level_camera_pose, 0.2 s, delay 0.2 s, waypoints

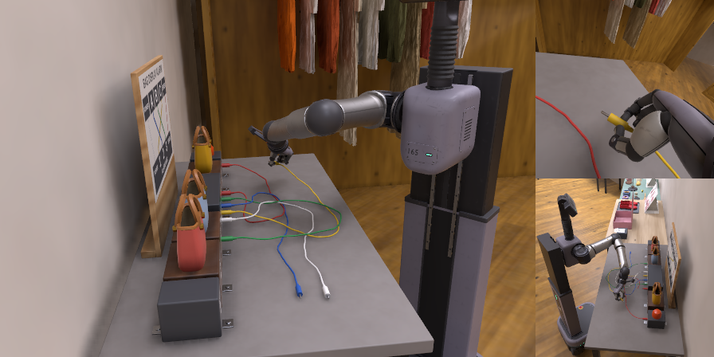R 9 493 1457, -33 89 33, 70 0 71, 2, tips 15 27 90, 15 47 92, 6 37 54, -8 36 48. Base. Camera 562, -1 35 94, 100 4 0
R502623614467589533570500571002t500500500i500500500m500500500r500500500 B500500500

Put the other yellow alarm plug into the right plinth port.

R485624609458590511526500597001t501507497i502493496m500501499r500500499
